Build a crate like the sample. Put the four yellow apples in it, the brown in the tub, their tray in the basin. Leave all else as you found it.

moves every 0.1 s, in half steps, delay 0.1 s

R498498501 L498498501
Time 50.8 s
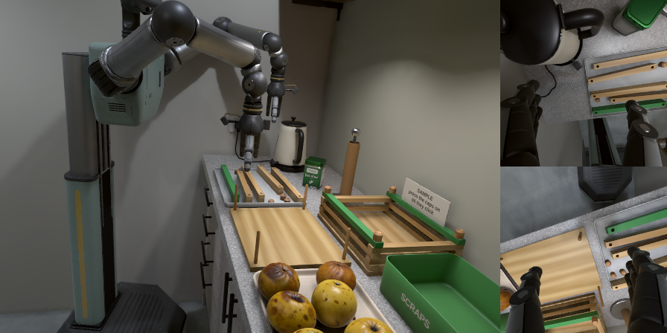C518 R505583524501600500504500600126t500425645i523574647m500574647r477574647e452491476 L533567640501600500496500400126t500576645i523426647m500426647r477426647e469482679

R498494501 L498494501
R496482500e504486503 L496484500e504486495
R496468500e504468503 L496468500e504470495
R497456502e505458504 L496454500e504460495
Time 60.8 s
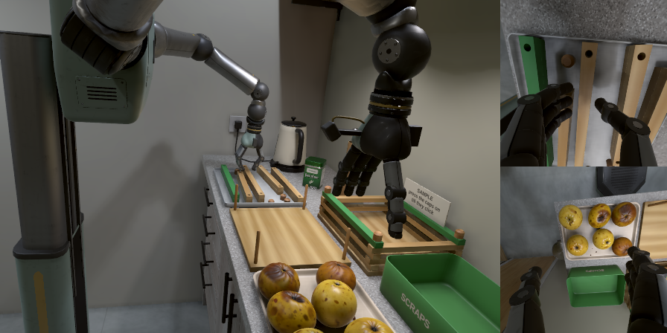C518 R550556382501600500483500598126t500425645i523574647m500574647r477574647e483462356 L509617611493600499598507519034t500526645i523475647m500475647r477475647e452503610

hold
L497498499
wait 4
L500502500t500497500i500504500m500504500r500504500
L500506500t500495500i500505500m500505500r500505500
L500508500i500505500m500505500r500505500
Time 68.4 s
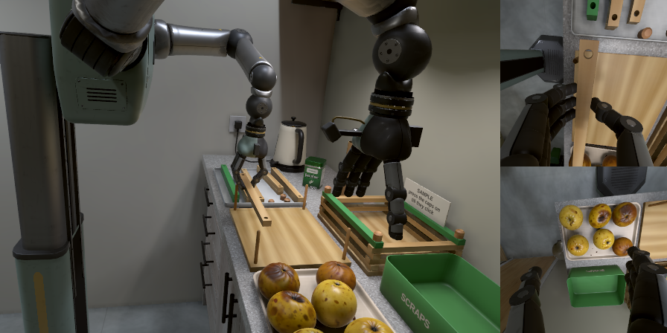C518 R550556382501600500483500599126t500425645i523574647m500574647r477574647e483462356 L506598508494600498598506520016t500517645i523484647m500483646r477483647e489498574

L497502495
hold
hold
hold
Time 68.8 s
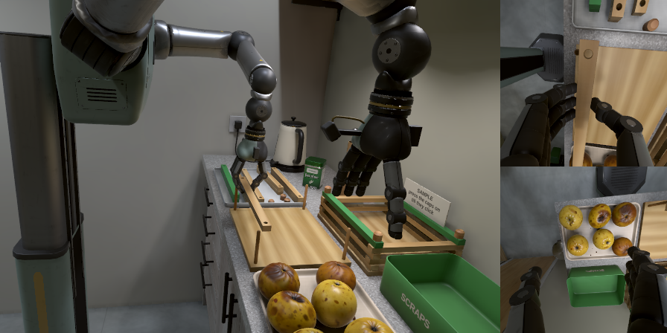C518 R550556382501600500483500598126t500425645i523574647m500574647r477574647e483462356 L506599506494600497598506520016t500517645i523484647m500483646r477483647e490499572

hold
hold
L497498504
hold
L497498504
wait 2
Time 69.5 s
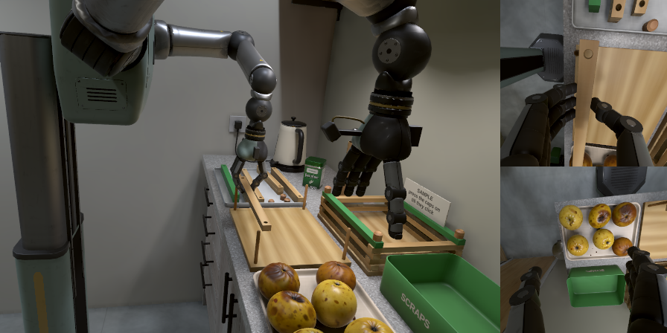C518 R550556382501600500483500598126t500425645i523574647m500574647r477574647e482462356 L506599506494600497598506519016t500517645i523484647m500483646r477483647e490499573

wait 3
L488498500
L481496499499500503500
L480496497
L483498498
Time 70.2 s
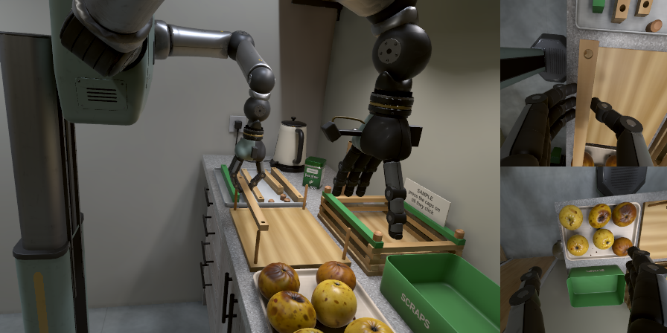C518 R550556382501600500483500598126t500425645i523574647m500574647r477574647e482462356 L504599506493600497598507520016t500517645i523484647m500483646r477483647e490499573

L486500499
L491502500
L497506502
L498508501
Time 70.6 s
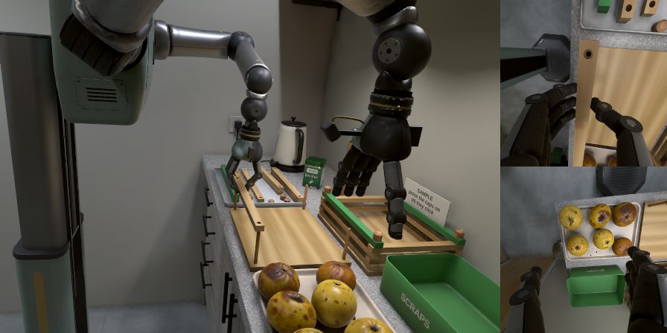C518 R550556382501600500483500598126t500425645i523574647m500574647r477574647e482462356 L502600505493600497598508519016t500517645i523484647m500483646r477483647e490500573

L498508501
L497508502
L497506502
R497498502
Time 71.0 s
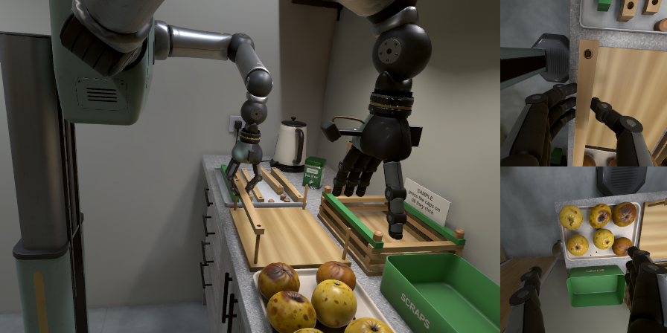C518 R550556382501600500483500598126t500425645i523574647m500574647r477574647e483462356 L502602505493600497598508519016t500517645i523484647m500483646r477483647e490501573

hold
hold
L497500502501498497500
L497504502
L496516500
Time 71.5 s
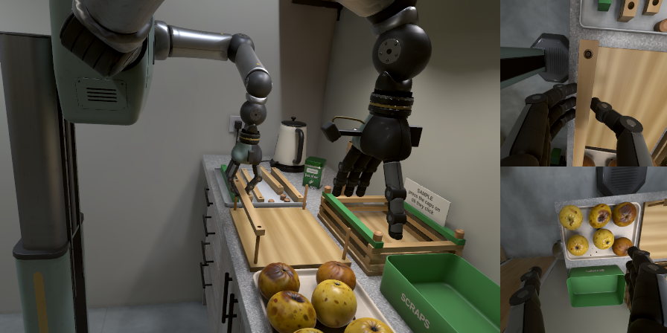C518 R550556382501600500483500598126t500425645i523574647m500574647r477574647e483462356 L502602506494600498598506520016t500517645i523484647m500483646r477483647e490501572

L498528501
L498538501
L498544501r500515494
L497546502e502524492
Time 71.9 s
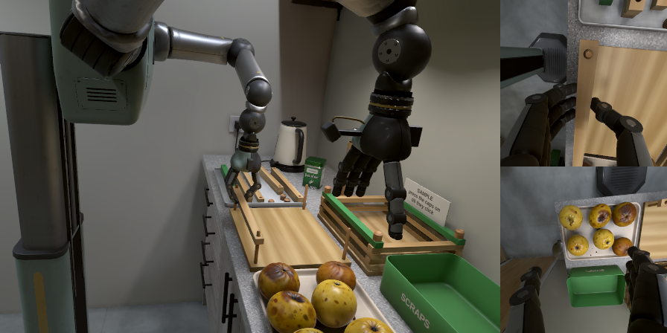C518 R550556382501600500483500599126t500425645i523574647m500574647r477574647e483462356 L502609505494600498598506520016t500517645i523484647m500483646r477483647e491505571

L497546502
L498542501
R497498502 L498540501
L498528501
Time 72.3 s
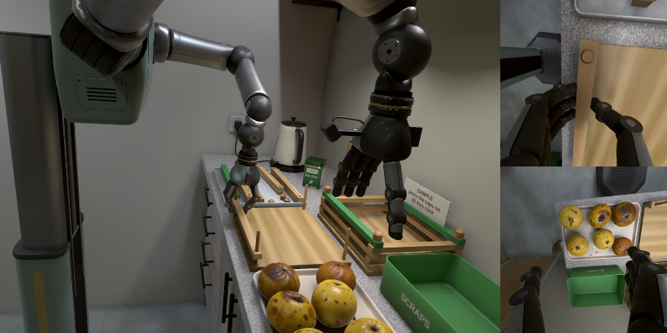C518 R550556382501600500483500598126t500425645i523574647m500574647r477574647e483462356 L502619505494600498598507520016t500517645i523484647m500484646r477483647e491511569

L497518502
hold
L497502502
hold
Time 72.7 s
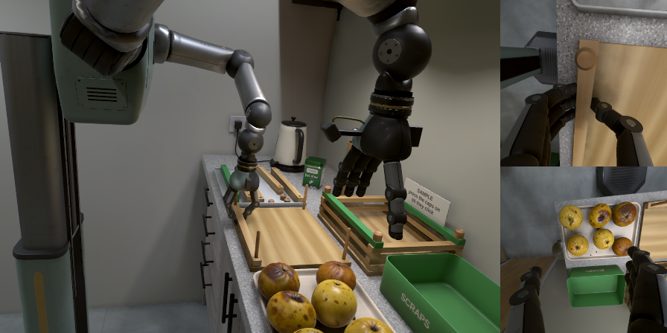C518 R550556382501600500483500598126t500425645i523574647m500574647r477574647e483462356 L502623506494600498598506520016t500517645i523484647m500484646r477483647e491514569

hold
L488498500
L477498499
L469498497
L464498497
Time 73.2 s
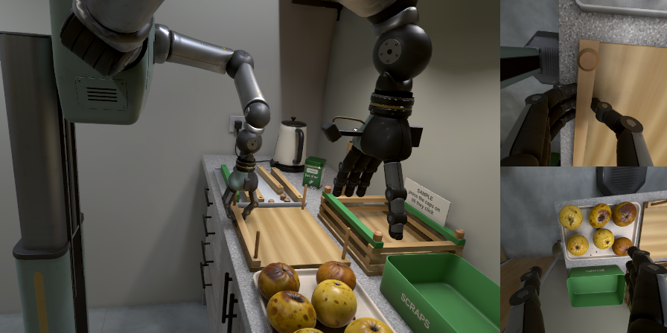C518 R551556382501600500483500599126t500425645i523574647m500574647r477574647e483462356 L501623505494600498598506521016t500518645i523484646m500484646r477484646e491515569

L463498495
L466498496
L476498498
L487498501
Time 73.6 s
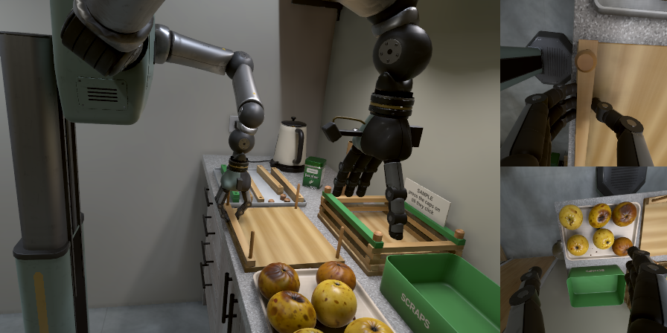C518 R550556382501600500483500598126t500425645i523574647m500574647r477574647e483462356 L496623504495600498598506521016t500518645i523484646m500484646r477485646e490516569

hold
hold
hold
hold
L498498501
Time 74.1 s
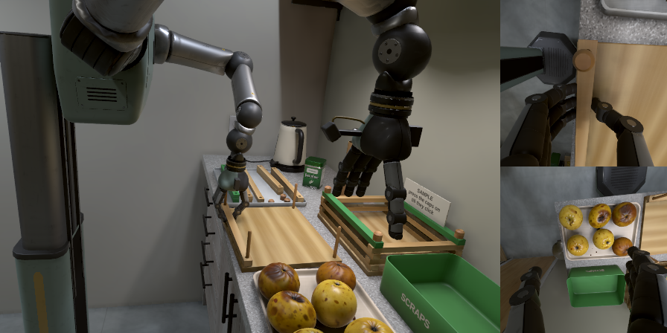C518 R550556382501600500483500598126t500425645i523574647m500574647r477574647e483462356 L494623504494600498598506521016t500518645i523484646m500484646r477485646e490516569

hold
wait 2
Lt500480491i500511496m500510496r500510496
L497496502t500493498i500504499m500504499r500503499
Lt500501500i500499500m500499500r500499500
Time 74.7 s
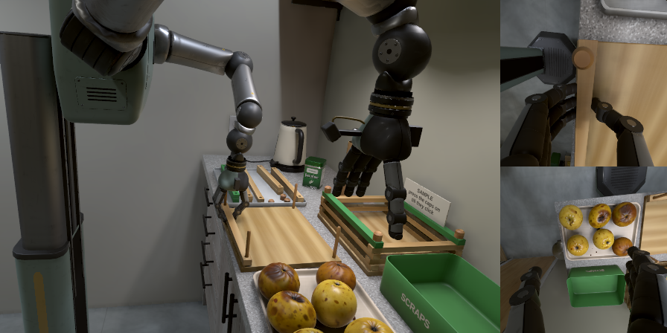C518 R550556382501600500483500598126t500425645i523574647m500574647r477574647e483462356 L494623504494600498598506521016t500518645i523484646m500484646r477485646e490516569

L498498501
Li500499500m500499500r500499500
L498494501t500500499i500499500m500499500r500499500
L497472502t500502500i500497500m500497500r500497500
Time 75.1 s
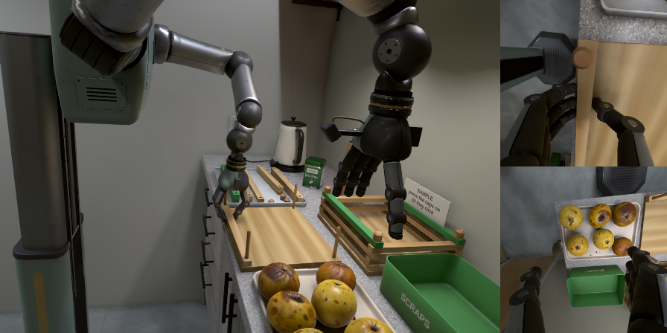C518 R550556382501600500483500598126t500425645i523574647m500574647r477574647e483462356 L494623504494600498598506520020t500520645i523482647m500483647r477483646e490516569

L497446504t500507500i500493500m500493500r500494500
L497418506t500508500r500493500e501444513
L500400509t500505500e499430514
L510402531e485430534
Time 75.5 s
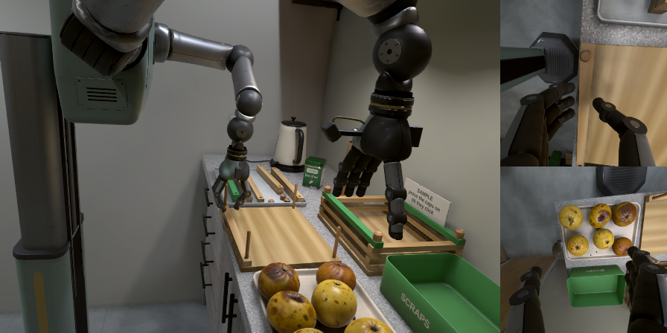C518 R550556382501600500483500599126t500425645i523574647m500574647r477574647e483462356 L494612504494600497598506520030t500525645i523477647m500477647r477478647e490508572

L522420556e471438546
L533452580e462440551
L540478597e457454554
L545494601e458478551
